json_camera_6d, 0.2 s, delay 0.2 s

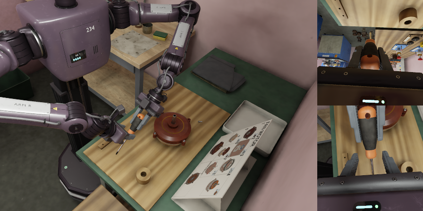R -126 106 922, 41 20 89, 70 56 -44, 52. L -91 76 937, -57 81 12, 70 55 -45, 32. Base. Camera 924, 8 -69 -72
{"right": {"position": [-0.126, 0.106, 0.922], "rotation": [0.587, -0.805, -0.089, 0.701, 0.560, -0.443], "gripper": 0.052}, "left": {"position": [-0.091, 0.076, 0.937], "rotation": [0.433, 0.171, 0.885, 0.700, 0.555, -0.449], "gripper": 0.032}, "base": [0.000, 0.000, 0.000]}

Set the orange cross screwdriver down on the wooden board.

{"right": {"position": [-0.116, 0.110, 0.943], "rotation": [0.586, -0.805, -0.090, 0.699, 0.559, -0.446], "gripper": 0.052}, "left": {"position": [-0.090, 0.075, 0.937], "rotation": [0.433, 0.171, 0.885, 0.700, 0.554, -0.449], "gripper": 0.023}, "base": [0.000, 0.000, 0.000]}
